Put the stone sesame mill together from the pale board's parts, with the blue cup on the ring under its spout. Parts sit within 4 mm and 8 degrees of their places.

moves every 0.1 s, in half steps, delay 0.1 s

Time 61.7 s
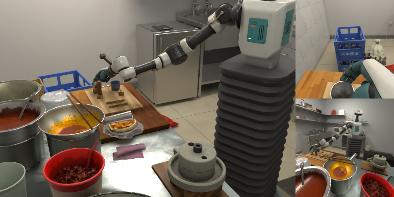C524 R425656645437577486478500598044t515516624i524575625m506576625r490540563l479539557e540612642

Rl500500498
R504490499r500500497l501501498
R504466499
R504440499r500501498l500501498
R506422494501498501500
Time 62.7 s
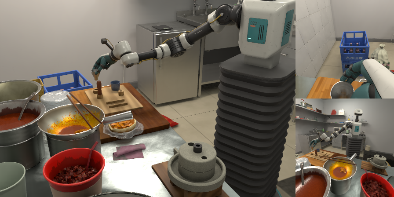C524 R428632637438576480469500595044t515516624i523575626m506576625r490541558l478542552e540606654

R531414423500472500500
R531416420500472500500
R531414420500470500500
R529414421499472499500
R529414421499472499500
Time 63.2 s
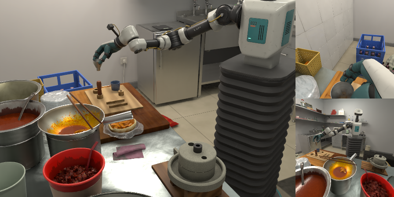C524 R436612617445576466447499585044t515516624i523575626m506576625r490541558l478542552e538598660

R529416421500472500500
R532420418500470500500
R535422416500468500500
R539430411500468500500
R541436410500468500500
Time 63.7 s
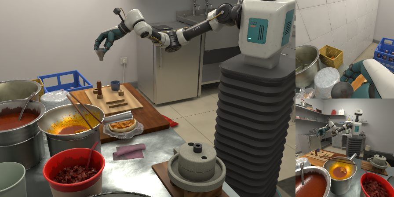C524 R444592597456577453427500569044t515516624i523575626m506576625r490541558l478542552e533598652

R542444406500466500500
R546450404500464500500
R549458402500464500500
R552464402499462501500
R554472400499462501500
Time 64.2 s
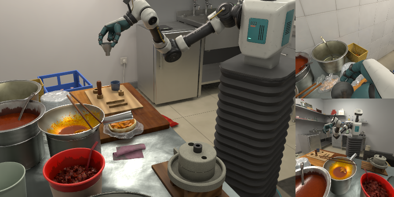C524 R457579570474577441409500541044t515516624i523575626m506576625r490541558l478542552e531604624

R555476402500462500500
R556478400500460500500
R556478400500460500500
R558482402500460500500
R559486400500460500500
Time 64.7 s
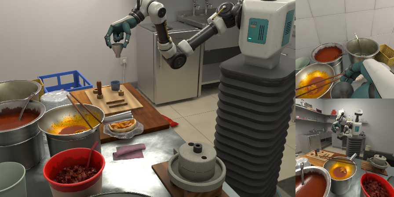C524 R470575547493577436401500511044t515516624i523575626m506576625r490541558l478542552e533605605

R561494399500462500500
R561500399500462500500
R562510400500462500500
R563520405499462501500
R563532407500464500500
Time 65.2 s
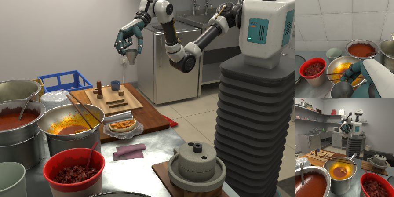C524 R485576521514577438403500477044t515516624i523575626m506576625r490541558l478542552e541604585

R562540412500464500500
R562548415500464500500
R563556419499466499500
R563560422499468499500
R562560423499468501500
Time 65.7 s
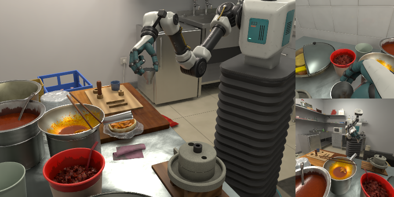C524 R502588500533577445414500448044t515516624i523575626m506576625r490541558l478542552e553607574

R560562424499468501500
R560564424500468500500
R560564424500470500500
R559560426500470500500
R552550438500476500500
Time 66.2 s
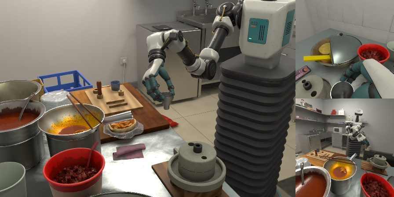C524 R518607479548577458434500425044t515516624i523575626m506576625r490541558l478542552e564607565

R539536454500482500500
R522518476499490501500
hold
R504496501
hold
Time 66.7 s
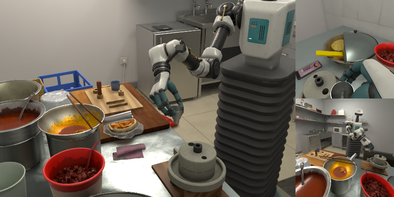C524 R523612473551577462441499419044t515516624i523575626m506576625r490541558l478542552e566606563

hold
hold
hold
R500498500
hold
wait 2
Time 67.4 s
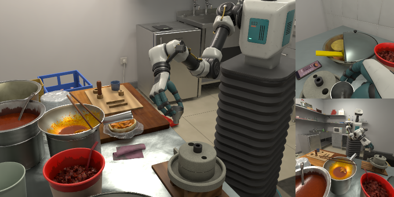C524 R523612473551577462441500419044t515516624i523575626m506576625r490541558l478542552e566606563

R522502471500492500500
R539508443501482501500
R552512424501474501500
R550514423500474503500t499507499i500497499r500501500
R540522438499480501500
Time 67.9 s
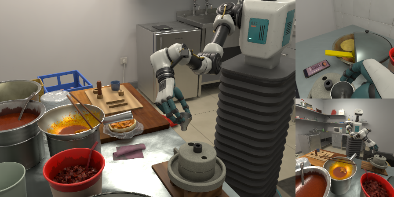C524 R530615462556577470452500412044t515516624i523575625m506576625r490541557l478542552e566599558

R527530462499488501500
R513526485500494500500
R507512496
R503498500
hold
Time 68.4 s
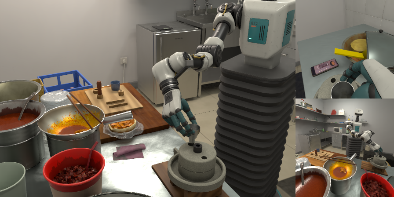C524 R535620455558577474460500408044t514516624i524575625m506576625r490542558l478542552e565589553

Rt501507500i500497500
hold
R503502500501500501500
R504506499503500503500
R504508499504500504500
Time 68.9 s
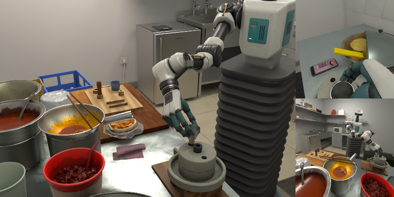C524 R535621455557578475459500409044t514516624i524575625m506576625r490542558l478542552e565589553

R506510500
R504510501
R504510501
hold
Rt502508499
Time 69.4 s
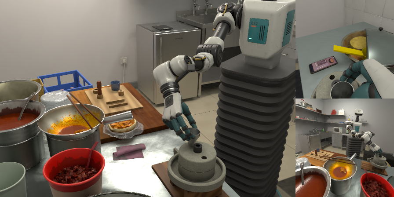C524 R535624454556579476459501409044t514516625i524575625m506576625r490542558l478542552e565589553

hold
hold
R504504501
R503512503
R503514503
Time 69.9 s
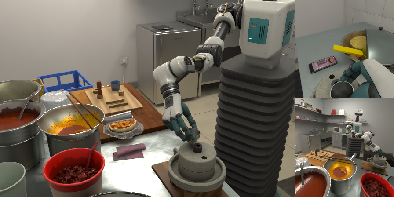C524 R535626455556579476459501409044t516517624i524575625m506576625r490542558l478542552e565589553

R503508500
hold
hold
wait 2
Rt499506500i500497500
Rt500502500i500499500m500499500
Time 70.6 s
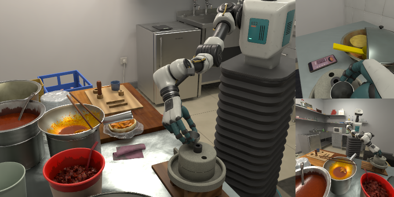C524 R535627455556579476459501409044t516517624i524575625m506576625r490542558l478542552e565589553

Rt500499500i500501500m500501500
Rt500497500i500504500m500504500
Rt500495500i500506500m500505500
Rt500493500i500508500m500507500r500498503l500499502
Rt500496500r500497504l501497503
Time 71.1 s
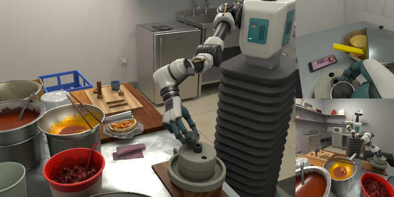C524 R535627454556579476459501409050t516513625i524579626m507579625r490542558l478542552e565589553

Rr500499506l500499503
Rr500500505
Rl500500502
Rr500500502
Rr500500502l500500502
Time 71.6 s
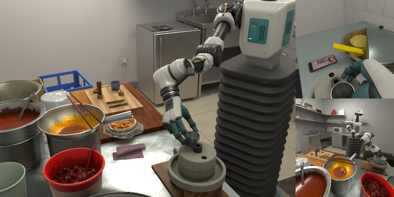C524 R535627454556579476459501409060t515509625i524584626m507584625r490540565l478540556e565589553

hold
Rl500500502
R499482504
R489454508l501500501
R476432515500502500500t500504500i500495500m500495500l501499501
R466426525500506500500
R453436543499512499500i500495500m500495500
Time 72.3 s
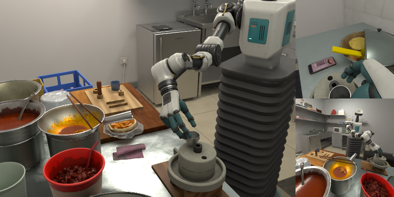C524 R532620456556579475459501409059t515510625i524584626m507583625r490540566l479539559e564588553

R438448563497520497500t499504500i500495500m500495500
R427462580497526494500t499504500
R424468582497528494500t500504500i500497500
R423468584496528496500t500500499
R424468582496528496500t500505499i499496499m500497499r500500498l500501499
